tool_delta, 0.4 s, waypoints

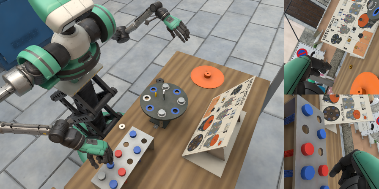R -193 777 322, 12 90 -43, 96 0 27, 25, tips 15 19 124, 15 75 126, 6 44 74, -10 40 66, -22 39 60. L 178 714 1046, 49 87 -9, -42 33 85, 96, tips 15 12 123, 21 -106 124, 4 -106 125, -13 -107 122, -28 -104 102. Base. Camera 966, -4 76 65, 100 5 0

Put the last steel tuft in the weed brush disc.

R504479550502500504501t500500500i500500500m500499499r500500499l500500500 L500500500
